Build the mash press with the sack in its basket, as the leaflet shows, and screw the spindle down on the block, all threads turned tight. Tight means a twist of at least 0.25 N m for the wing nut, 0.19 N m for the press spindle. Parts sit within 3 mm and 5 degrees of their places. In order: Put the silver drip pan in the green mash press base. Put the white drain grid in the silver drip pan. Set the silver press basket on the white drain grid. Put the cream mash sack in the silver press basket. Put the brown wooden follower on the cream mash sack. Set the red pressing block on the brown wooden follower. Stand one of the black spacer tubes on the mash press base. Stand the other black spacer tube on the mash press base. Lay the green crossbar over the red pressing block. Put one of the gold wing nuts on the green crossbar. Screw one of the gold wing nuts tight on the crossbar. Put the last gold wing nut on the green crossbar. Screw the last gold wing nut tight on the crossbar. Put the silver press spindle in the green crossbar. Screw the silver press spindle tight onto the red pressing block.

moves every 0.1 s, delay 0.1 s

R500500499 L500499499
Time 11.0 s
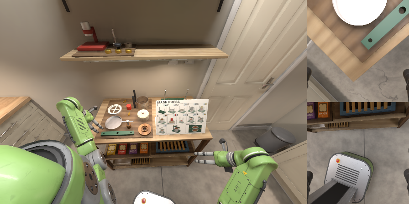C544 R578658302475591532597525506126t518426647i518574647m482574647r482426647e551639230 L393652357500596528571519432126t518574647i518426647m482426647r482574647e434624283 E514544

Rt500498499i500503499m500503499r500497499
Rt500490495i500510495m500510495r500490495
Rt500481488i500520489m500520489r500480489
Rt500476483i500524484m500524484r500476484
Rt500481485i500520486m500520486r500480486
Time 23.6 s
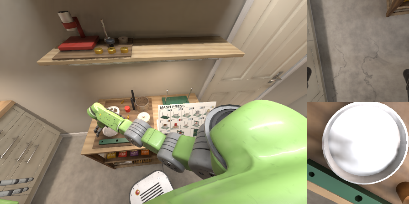C550 R414683341494599508577500563126t518407634i518593634m482593634r482407634e484608297 L336648253482596521598519498126t518574647i518426647m482426647r482574647e417620226 E472550

hold
hold
R502499500
hold
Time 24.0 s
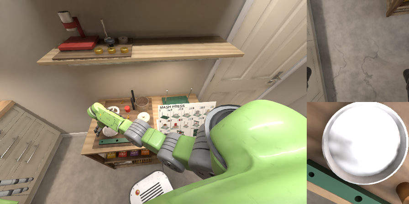C550 R414684341493599508577500563126t518407634i518593634m482593634r482407634e484608297 L336648253482596521598519498126t518574647i518426647m482426647r482574647e417620226 E472550

hold
hold
hold
R503509504
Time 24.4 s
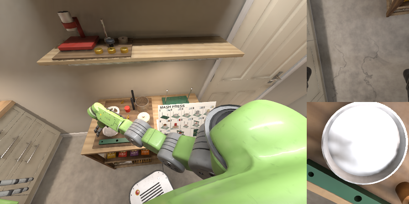C550 R414683341493599508577500563126t518407634i518593634m482593634r482407634e484608297 L336648253482596521598519498126t518574647i518426647m482426647r482574647e416620226 E472550

R504519509500501500500
R504523508
R502522504
R503519501
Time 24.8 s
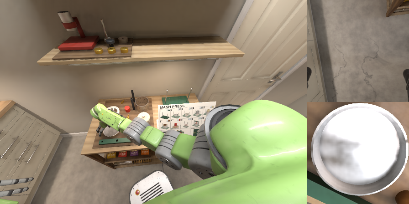C550 R415690344494600508578500563126t518407634i518593634m482593634r482407634e483608300 L336648253482596521598519498126t518574647i518426647m482426647r482574647e416620226 E472550

R502512499
R502506499
hold
hold
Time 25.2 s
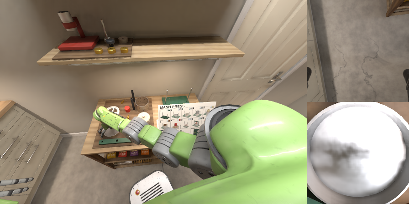C550 R415697344494599508578500563126t518407634i518593634m482593634r482407634e481609301 L336648253482596521598519498126t518574647i518426647m482426647r482574647e417620226 E472550

hold
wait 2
R502498498
hold
R502499499
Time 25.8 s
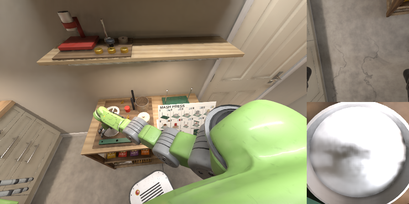C550 R415697344493599508578500563126t518407634i518593634m482593634r482407634e482610300 L336648253482596521598519498126t518574647i518426647m482426647r482574647e416620226 E472550

hold
hold
Rt500502502i500497502m500497502r500503502
Rt500508506i500492506m500492506r500508506
Rt500512509i500488508m500488508r500512508
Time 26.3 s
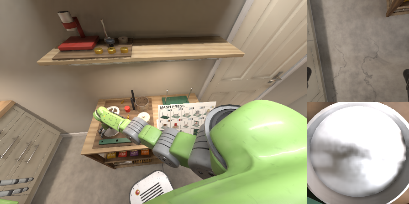C550 R415697344494599508578500563126t518408635i518592635m482592635r482408635e482610300 L336648253482596521598519498126t518574647i518426647m482426647r482574647e416620226 E472550

Rt500512508i500488508m500488508r500512508
Rt500511507i500487508m500487508r500513508
Rt500509505i500488506m500488506r500512506
Rt500503501i500500499m500499500r500512503
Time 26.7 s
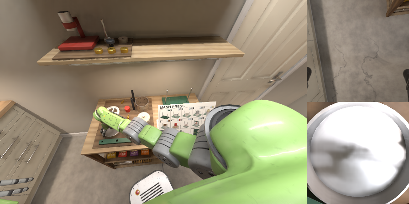C550 R415697344493599508578500563126t518421644i518580643m482580644r482421644e482610300 L336648253482596521598519498126t518574647i518426647m482426647r482574647e416620226 E472550

Rt500508502i500482506m500483506r500516505
Rt500521505i500461508m500461508r500536507
Rt500532506i500441507m500442506r500552506
Rm500445506
R501499499500500500500t500533506i500445506
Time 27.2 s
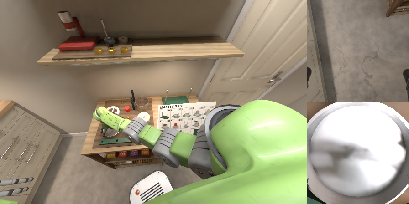C550 R415697344494599508578500563126t519423644i518577644m482575645r482424644e482610300 L336648253482596521598519498126t518574647i518426647m482426647r482574647e416620226 E472550

R501497499m500449506r500553506
R502488499t499533507
R502475500500501500500
R504462503500503498500
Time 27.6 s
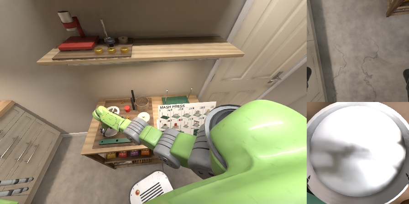C550 R415694344494599508578500562126t519423644i518577644m482575645r482425644e483610300 L336648253482596521598519497126t518574647i518426647m482426647r482574647e417620226 E472550

R508453506499504495500t499533507i500447506m500450506r500551506
R516448514499505493500
R524448523498507492500t499532507i500448507m500451506r500550506
R534455529498508492500e504477518
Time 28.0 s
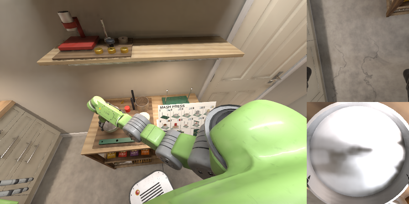C550 R420674349502600507582494557126t519422644i518577644m482575645r482424644e483603301 L336648253482596521598519498126t518574647i518426647m482426647r482574647e417620226 E472550

R541463532499508492500e509486518
R548472532499508493500i500449506m500452506e514493517
R552478531499507494500 Le498503501
R556485529499507494500
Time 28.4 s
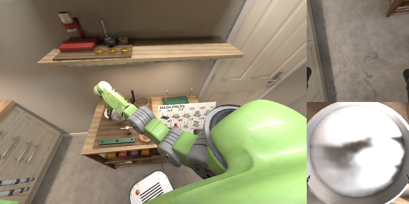C550 R438661362512599504587487547126t519422644i518577644m482575645r482424644e488598307 L336649253482596521598519497126t518574647i518426647m482426647r482574647e417620225 E472550

R559489527500507495500
R561493523500507496500
R562496520500506496500
R563499516500506497500t499533507r501550506
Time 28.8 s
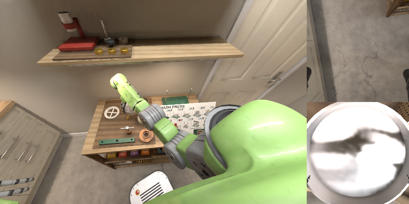C550 R463657373518598503591482539126t519422644i518577644m482575645r482424644e499598311 L336649253482596521598519498126t518574647i518426647m482426647r482574647e416621225 E472550

R564502513499506498500
R565504511500505498500
R564506510500505499500
R565507508500506500500
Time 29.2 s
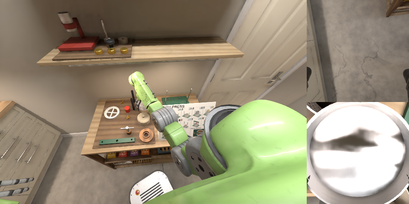C550 R490659379520598501593481531126t519422644i518577644m482575645r482424644e512601310 L336649253482596521598519498126t518574647i518426647m482426647r482574647e416621225 E472550

R565508507500505500500i501449506m501453506r501550506
R564509505500505500500
R563510505500506500500
R563511506501506501500
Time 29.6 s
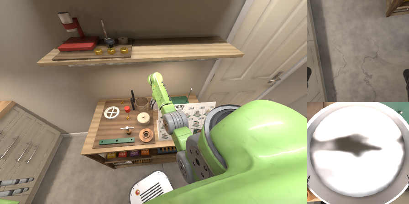C550 R517663382518598499596482524126t519422644i518577644m482575645r482424644e525605308 L336649253482596521598519497126t518574647i518426647m482426647r482574647e416621225 E472550

R562512507501506501500
R562513508501506502500
R560513512502506502500
R554514518502507503500
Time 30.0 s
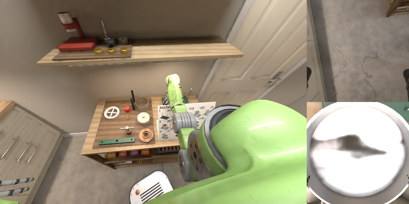C550 R544669386515599498598486514126t519422644i518577644m482575645r482424644e536608309 L336649253482596521598519497126t518574647i518426647m482426647r482574647e415621226 E472550

R545513524503509503500i501449506m501454506r501550506
R532512532504510503500i501450506m501454506r501550506
R517512538506510504500i501450506m501454506r501550506
R501512544507511505500t498534506i501450506m501454506r501550506
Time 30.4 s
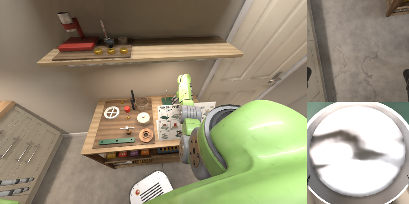C550 R561676399509600500600491500126t519422644i518577644m482575645r482424644e545608320 L335649253482596521598519497126t518574647i518426647m482426647r482574647e415621226 E472550

R490513544507511505500i501450506m501454506r501550506
R486514533507510504500i501450506m501454506r501549506
R488515520507508503500t499534507i501448506m501453506r501551506
R493509508505505502500t499535507i501447506m501452506r501552506
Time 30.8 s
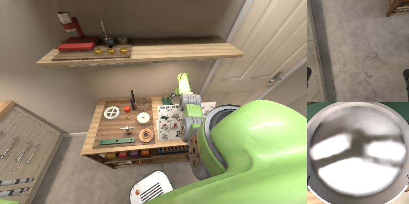C550 R558684414503600507599498484126t519423644i518577644m482575645r482425644e547602334 L335649253482596521598519497126t518574647i518426647m482426647r482574647e415621225 E472550

R497501501i501448506m501453506r501551506
Rt499533507i501451507m501455507r501548507
Rt499532507i501452507m501457507r501547507
R499498500501499500500i501453507m501458507r501546507
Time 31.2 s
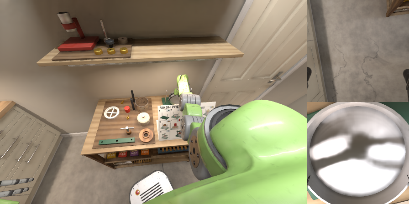C550 R557685416502600510598500481126t519422644i518577644m482575645r482424644e547603336 L336649253481596521598519498126t518574647i518426647m482426647r482574647e415621225 E472550

Rt499536507i501448506m501453506r501551506
R499501499t499537507i501447506m501452506r501552506
R499507499500500501500i501447506m501452506r501552506
R500509499t499536507i501447506m501452506r501552506
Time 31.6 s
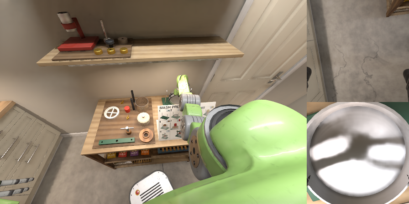C550 R557687416502599510598500482126t519423644i518577644m482575645r482425645e547603336 L336649253482596521598519497126t518574647i518426647m482426647r482574647e415621225 E472550

R500507499i501447506m501452506r501552506
R500505498i501447506m502452506r501552506
R500503498i502447506m502452506r502552506e500502500
R500504498i502447506m502452506r502552506
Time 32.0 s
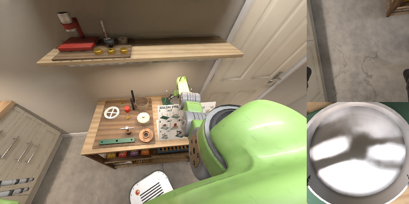C550 R557690417501600510598501482126t519423644i518577644m482575645r482425645e547602338 L335649253482596521598519498126t518574647i518426647m482426647r482574647e415621225 E472550

R500504498i502447506m502452506r502552506
R500503499t498537507i502447506m502452506r502552506
R500504498i502447506m502452506r502552506
R500503499i502447506m502452506r502552506
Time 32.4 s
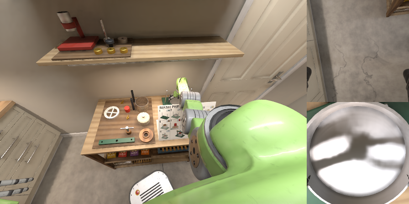C550 R557693417501600510598500482126t519423644i518577644m482575645r482425645e547602339 L336648253482596521598519498126t518574647i518426647m482426647r482574647e415621225 E472550

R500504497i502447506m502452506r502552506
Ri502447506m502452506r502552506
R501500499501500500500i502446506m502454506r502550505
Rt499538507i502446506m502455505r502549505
